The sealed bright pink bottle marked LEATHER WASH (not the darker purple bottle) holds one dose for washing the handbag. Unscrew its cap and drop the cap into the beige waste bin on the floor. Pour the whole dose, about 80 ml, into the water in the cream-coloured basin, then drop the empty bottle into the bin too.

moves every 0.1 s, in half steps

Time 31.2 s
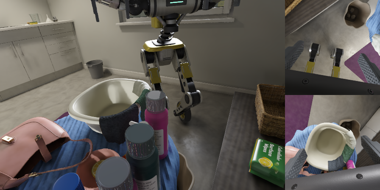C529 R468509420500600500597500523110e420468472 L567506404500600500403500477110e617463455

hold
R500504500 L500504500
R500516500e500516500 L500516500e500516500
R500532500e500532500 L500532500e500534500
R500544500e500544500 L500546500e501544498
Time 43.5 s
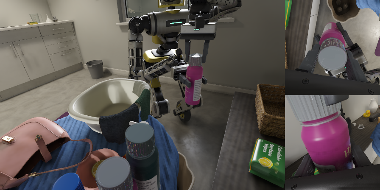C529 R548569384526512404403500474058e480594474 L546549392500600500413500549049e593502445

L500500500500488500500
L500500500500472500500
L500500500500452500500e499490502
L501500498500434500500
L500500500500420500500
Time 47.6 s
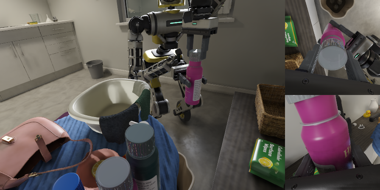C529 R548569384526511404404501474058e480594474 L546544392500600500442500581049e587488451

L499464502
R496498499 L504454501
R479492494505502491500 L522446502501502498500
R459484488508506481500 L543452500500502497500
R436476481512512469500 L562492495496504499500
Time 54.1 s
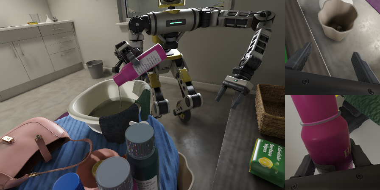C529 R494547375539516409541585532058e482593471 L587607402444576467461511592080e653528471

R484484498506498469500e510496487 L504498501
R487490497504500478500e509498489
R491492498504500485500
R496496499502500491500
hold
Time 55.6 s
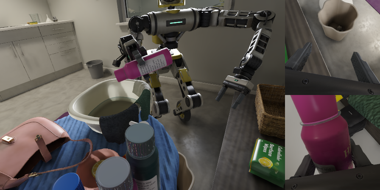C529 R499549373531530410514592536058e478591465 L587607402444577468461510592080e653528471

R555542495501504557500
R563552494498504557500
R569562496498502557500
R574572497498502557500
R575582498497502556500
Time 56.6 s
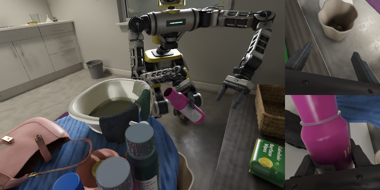C529 R534594370494533406423559525058e485593468 L588607402444577468461510592080e653528471

R525614494488484551500
R512618494489480550500
R497618495490478548500e472490478
R481618495490478545500e471488469
R467614497491478541500e481492482
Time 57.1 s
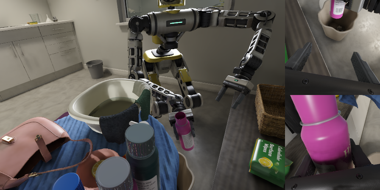C529 R535623369499521402403523505058e481591464 L587607402444577468461510592080e653528471

R459610501493478535500e493496492
R458594505495484526500e502496491
R464576507498490519500
R472554506500494510500
R482536506
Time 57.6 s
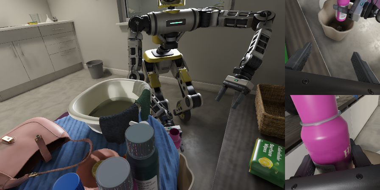C529 R525648370509517402400500491058e481590462 L587607402444577468461510592080e653528471

R491518505
R496504502500500500500
hold
R500500500
R500500500500500500540
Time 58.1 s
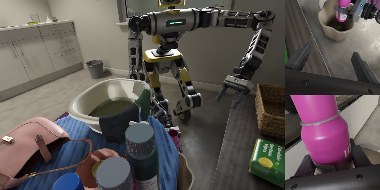C529 R524649370509517402400500491058e482590461 L587607402444577468461510592080e653528471

R500500500500500500540
R500500500500500500536
hold
R502498501
R513488510497494498500
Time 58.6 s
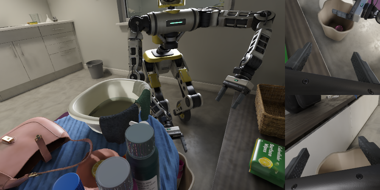C529 R524649370509517402400500491100e482590462 L587607402444577468461510592080e653528471

R527472521494486495500
R537452534492480494500
R539432541488476493500
R530422543487478495500
R515418542487482497500
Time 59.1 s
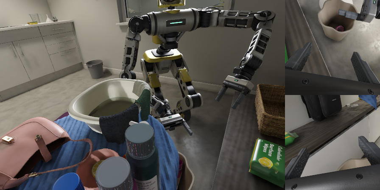C529 R533632381529507404404504471100e468590466 L587607402444576468461510592080e653528471

R500426533487488500500
R492440524489492501500
R488456516
R488470509496498502500
R495486503
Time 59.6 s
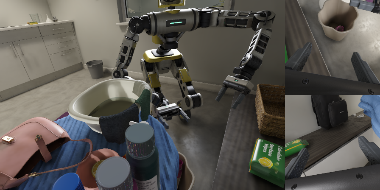C529 R531619386534501406406500466100e456586469 L587607402444576468461510592080e653528471

hold
hold
hold
hold
hold
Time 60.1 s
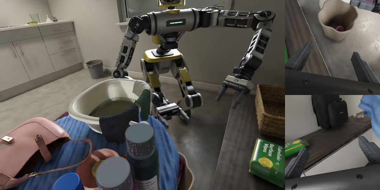C529 R531619386534501406406500466100e456586469 L587607402444577468461510592080e653528471

hold
hold
hold
hold
hold
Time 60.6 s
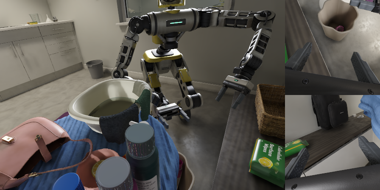C529 R531619386534501406406500466100e456586469 L587607402444576468461510592080e653528471

hold
hold
hold
hold
hold
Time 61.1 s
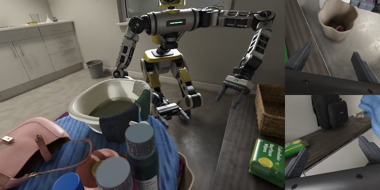C529 R531619386534501406406500466100e456586469 L587607402444577468461510592080e653528471

done
